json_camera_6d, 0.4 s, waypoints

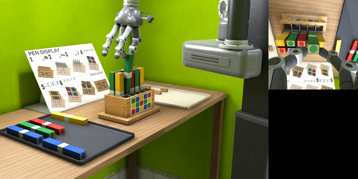R -26 -148 1271, -8 97 24, -58 15 -80, 24, tips 0 -25 176, 30 106 171, 0 22 178, -30 105 171. Base. Camera 433, 0 -97 -24
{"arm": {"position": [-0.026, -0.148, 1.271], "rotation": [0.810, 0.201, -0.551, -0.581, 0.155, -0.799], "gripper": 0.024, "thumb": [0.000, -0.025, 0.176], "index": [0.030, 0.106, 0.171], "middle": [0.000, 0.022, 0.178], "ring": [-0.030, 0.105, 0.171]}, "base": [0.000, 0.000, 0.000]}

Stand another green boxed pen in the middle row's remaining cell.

{"arm": {"position": [-0.029, -0.145, 1.275], "rotation": [0.808, 0.200, -0.554, -0.585, 0.154, -0.797], "gripper": 0.009, "thumb": [0.000, -0.022, 0.175], "index": [0.030, 0.105, 0.171], "middle": [0.000, 0.016, 0.176], "ring": [-0.030, 0.105, 0.170]}, "base": [0.000, 0.000, -0.001]}
